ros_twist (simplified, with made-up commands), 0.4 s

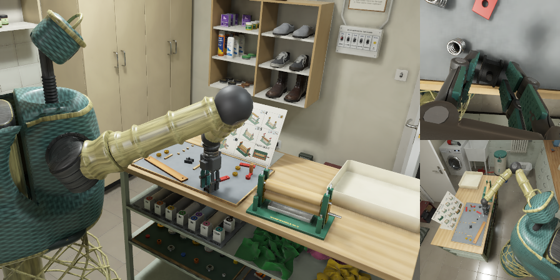R 634 -87 37, 0 -1 -100, 27 -96 1, 43. Base. Camera -106 -1324 908, 46 78 -41, 87 -49 4

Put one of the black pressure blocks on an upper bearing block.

twist: {linear: {x: -0.001, y: 0.002, z: -0.001}, angular: {x: 0.00, y: -0.02, z: 0.00}}
gripper: {position: 0.019}
cmd_vel: {linear: {x: 0.000, y: 0.000}, angular: {z: 0.000}}
